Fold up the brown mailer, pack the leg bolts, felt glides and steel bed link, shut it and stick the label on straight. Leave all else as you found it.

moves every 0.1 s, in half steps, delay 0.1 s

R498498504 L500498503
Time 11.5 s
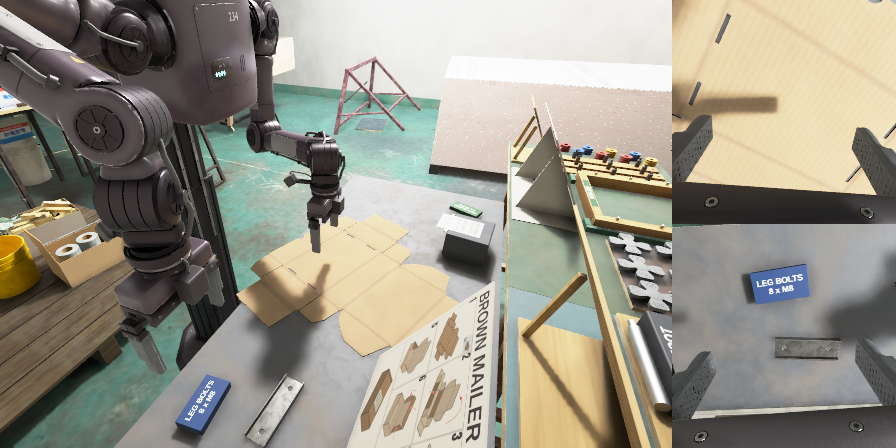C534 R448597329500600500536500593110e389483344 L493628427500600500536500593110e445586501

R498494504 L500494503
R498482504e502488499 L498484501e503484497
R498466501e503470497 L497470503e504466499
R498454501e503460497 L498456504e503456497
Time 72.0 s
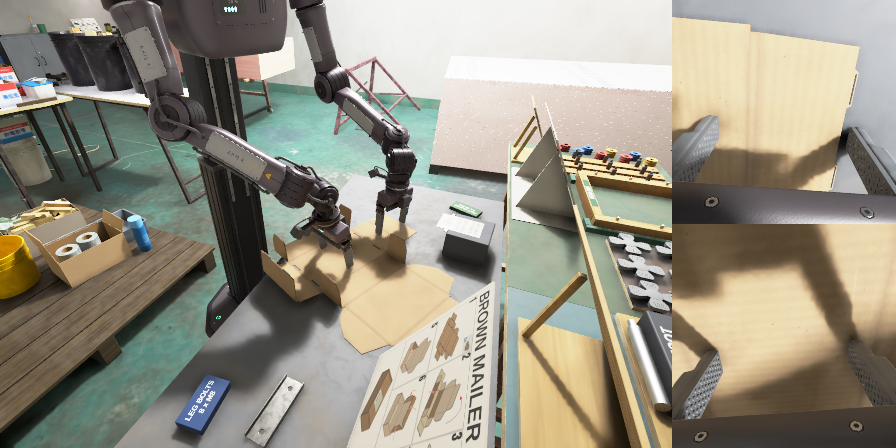C534 R500648432517597515434500575099e415552432 L542648468496600496575505566100e496556534

L489508495
L485506490
L479504488
L479504488
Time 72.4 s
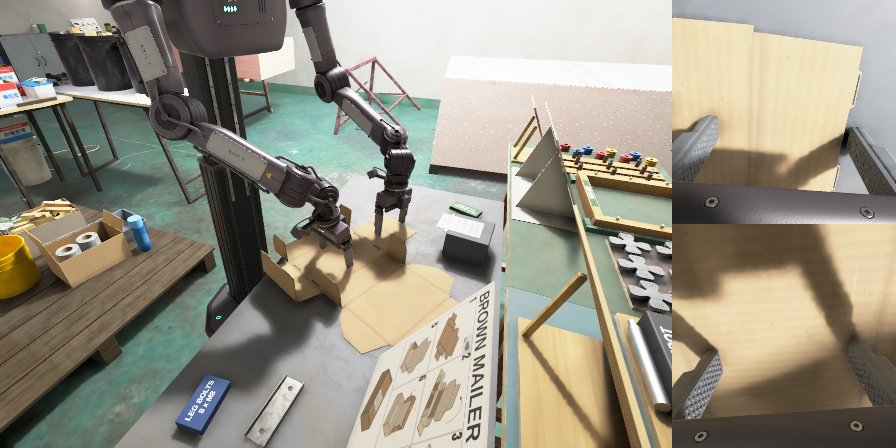C534 R500648432516598514434500575099e415552432 L541648467497600497575504566101e495557533

R496518505 L487502491
L486500493
hold
L486498493499500502500
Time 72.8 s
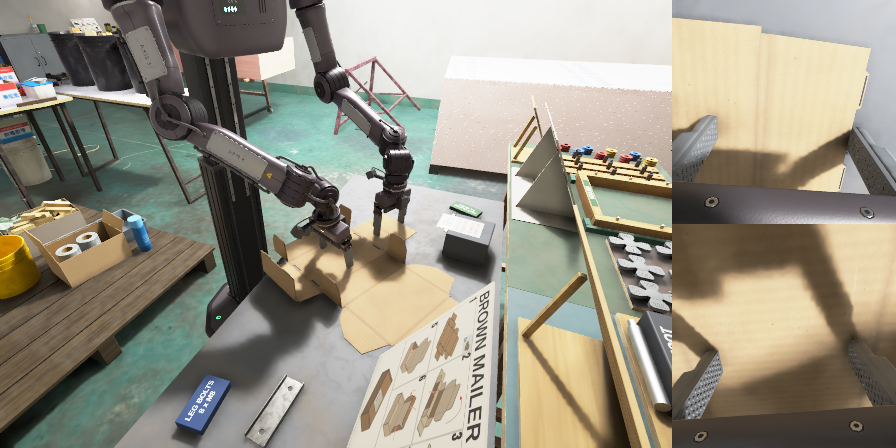C534 R500648432516598514434500575099e415552432 L540648467497600497575504566102e495557533

L486496493504500495500
L486492493510500489500
L485490490512500488500
L481484489502500492500
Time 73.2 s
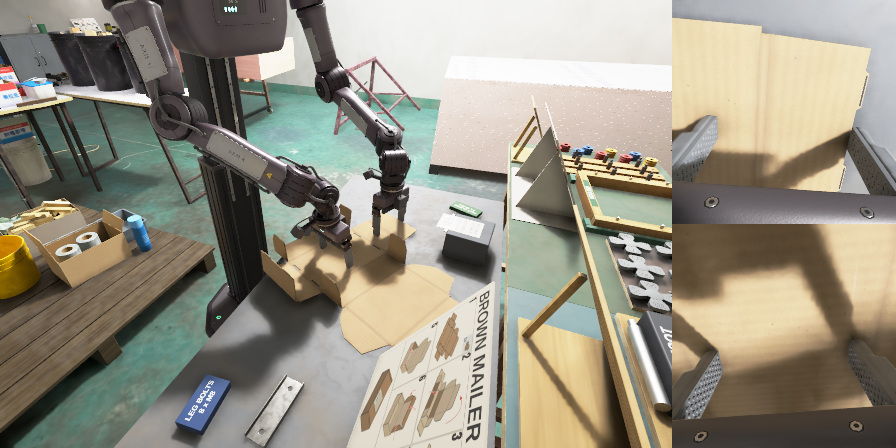C534 R500648432516598514434500575099e415552432 L540647467506600505575493566102e496556534

L478474485480502504500
L477466484463504511500
R496518505 L475462483457504515500
L471462481459504515500
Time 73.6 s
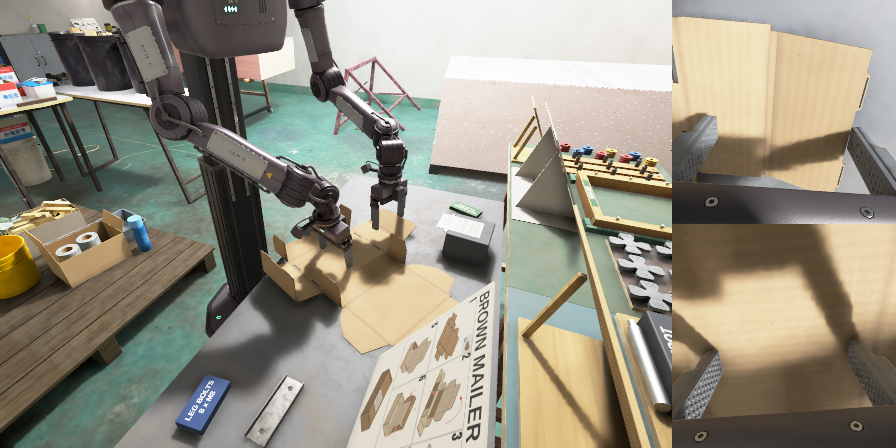C534 R500648432516598514434500575099e416552432 L539640466503599484576508564102e489558542

L468464480463506517500
L467470477471506513493
L464480473
L463488471497500505488
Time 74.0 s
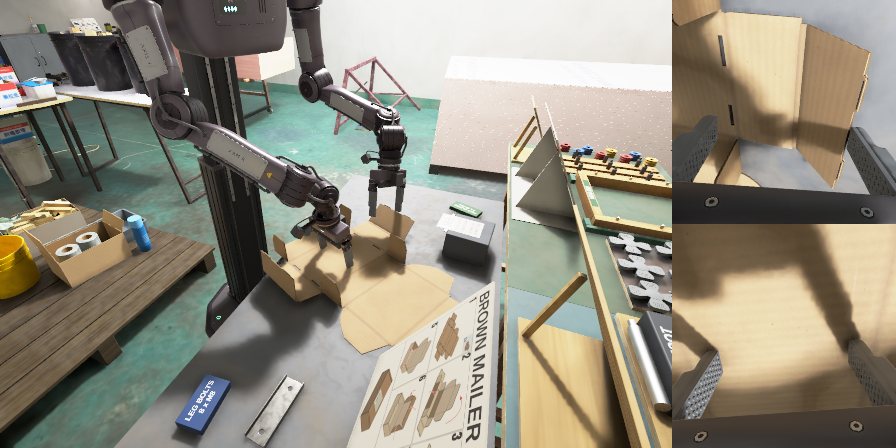C534 R500648432516598514434500575099e416552432 L535632463497595468577523560102e482559543

L462494468502500505500
L462502468503500508483
L460510467505500509500
L463516471504500506500
